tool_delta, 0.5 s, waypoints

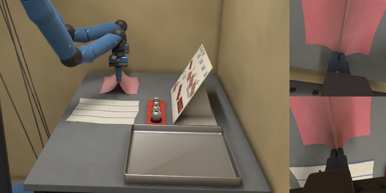R -126 625 1858, 0 100 0, 100 0 0, 3. L -129 625 2124, 1 100 0, -100 1 0, 3. Base. Camera 711, 1 36 93, 100 -1 0

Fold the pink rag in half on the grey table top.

R499597431500500500503 L500403431501500500503 B500500500
